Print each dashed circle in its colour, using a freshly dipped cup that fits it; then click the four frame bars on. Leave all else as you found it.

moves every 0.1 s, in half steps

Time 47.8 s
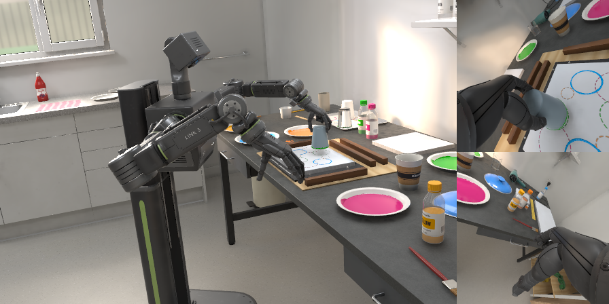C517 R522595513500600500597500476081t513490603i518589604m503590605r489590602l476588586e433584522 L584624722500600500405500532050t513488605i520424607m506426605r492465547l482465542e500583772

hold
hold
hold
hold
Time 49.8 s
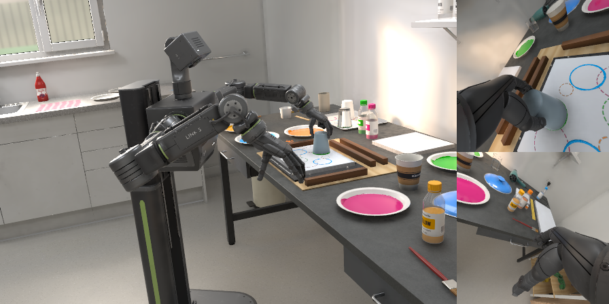C517 R523595513500600500597500476081t513490603i518589604m503590605r489590602l476588586e433584522 L585631722499600500405499532050t512488604i519424607m506426605r491464547l482465542e501584772

L505470507500494500500
L519466519500488500500
L535468534500482500500t501484497
L559478553500478500500
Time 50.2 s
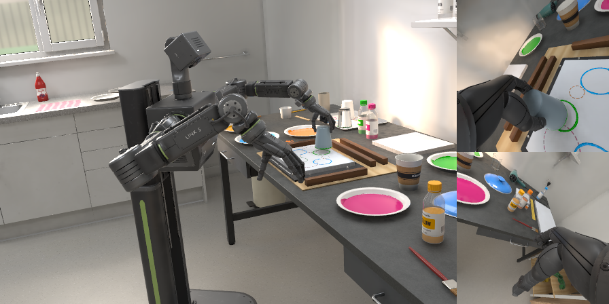C517 R523595513500600500597500476081t513490603i518589604m503590605r489590602l476588586e433584522 L590625726499600500403499525050t512488604i519424607m506426605r491464547l482465542e503583771

L575488569500476500500
L585496578500474500500
L587500584502472499500
L587500584501472497500e554480466
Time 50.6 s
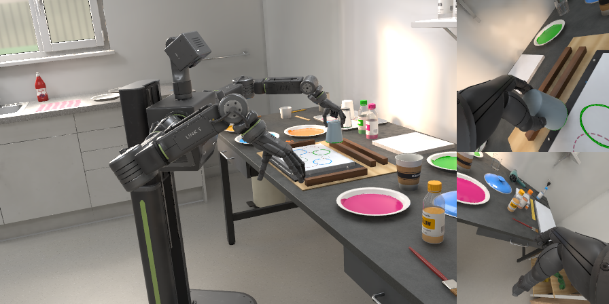C517 R523595513500600500597500476081t513490603i518589604m503590605r489590602l476588586e433584522 L605625739498600500400498509050t513488604i519424607m506426605r491464547l482465542e510580767

L586498582501472497500e558480460
L583496579501474497500
L576496571501476497500
L557500554504482499500
